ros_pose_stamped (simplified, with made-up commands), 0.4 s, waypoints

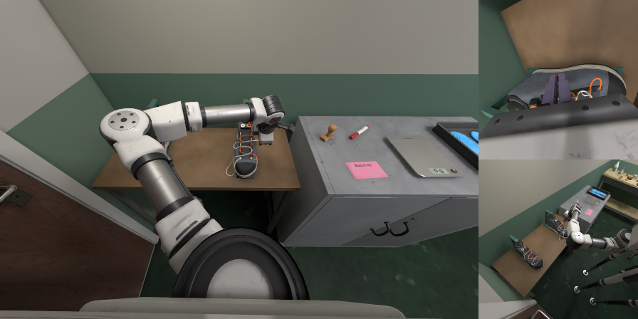R 750 -88 126, 41 0 -91, -91 -5 -40, 5. Base. Camera 246 1 601, 63 1 -77, 1 -100 0
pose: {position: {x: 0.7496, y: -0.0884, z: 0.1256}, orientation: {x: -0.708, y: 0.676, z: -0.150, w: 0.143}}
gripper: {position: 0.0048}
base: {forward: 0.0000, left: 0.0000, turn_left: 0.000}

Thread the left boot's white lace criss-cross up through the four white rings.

pose: {position: {x: 0.7995, y: -0.1393, z: 0.0750}, orientation: {x: -0.820, y: 0.567, z: -0.064, w: 0.046}}
gripper: {position: 0.0000}
base: {forward: 0.0000, left: 0.0001, turn_left: 0.000}
